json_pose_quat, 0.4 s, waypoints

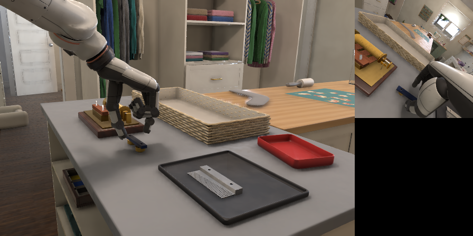R 558 -180 52, 3 -4 -100, 77 -63 5, 27, tips 21 32 177, 21 100 178, 9 62 106, -14 57 94, -30 56 84. Camera -135 -503 287, 92 28 -26, 29 -96 2
{"arm": {"position": [0.558, -0.180, 0.052], "rotation": [0.023, 0.904, 0.427, 0.006], "gripper": 0.027, "thumb": [0.021, 0.032, 0.177], "index": [0.021, 0.100, 0.178], "middle": [0.009, 0.062, 0.106], "ring": [-0.014, 0.057, 0.094], "little": [-0.030, 0.056, 0.084]}}

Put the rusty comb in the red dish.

{"arm": {"position": [0.565, -0.168, 0.092], "rotation": [0.017, 0.850, 0.526, 0.009], "gripper": 0.065, "thumb": [0.021, 0.005, 0.177], "index": [0.021, 0.128, 0.178], "middle": [0.009, 0.062, 0.105], "ring": [-0.015, 0.057, 0.093]}}
